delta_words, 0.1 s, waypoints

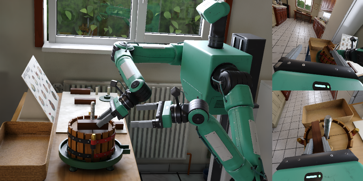R -103 607 1366, -75 65 -12, -16 0 99, 31. L 40 489 1176, -96 20 17, 15 -13 98, 110. Base. Camera 801, 2 32 95, 100 -7 0

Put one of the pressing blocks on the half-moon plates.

R down 8 away 1 ccw 1 close 31 L away 1 tipaway 0 B500500500
